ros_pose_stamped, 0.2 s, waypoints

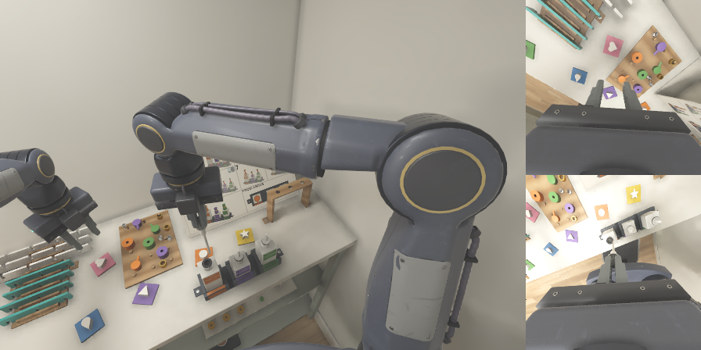R 360 62 293, 0 -1 -100, 0 -100 1, 6. L 441 351 182, 0 0 -100, 78 -62 0, 35. Base. Camera 53 -13 697, 71 -13 -69, -17 -98 0
right_pose: {position: {x: 0.3602, y: 0.0620, z: 0.2929}, orientation: {x: 1.000, y: -0.002, z: -0.001, w: 0.005}}
right_gripper: {position: 0.0058}
left_pose: {position: {x: 0.4407, y: 0.3513, z: 0.1819}, orientation: {x: -0.900, y: -0.435, z: -0.001, w: 0.000}}
left_gripper: {position: 0.0351}
base: {forward: 0.0000, left: 0.0000, turn_left: 0.000}

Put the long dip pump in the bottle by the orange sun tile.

right_pose: {position: {x: 0.3527, y: 0.0718, z: 0.2723}, orientation: {x: 1.000, y: -0.002, z: -0.001, w: 0.001}}
right_gripper: {position: 0.0000}
left_pose: {position: {x: 0.4408, y: 0.3515, z: 0.1818}, orientation: {x: -0.900, y: -0.435, z: -0.001, w: 0.000}}
base: {forward: 0.0001, left: -0.0001, turn_left: 0.000}
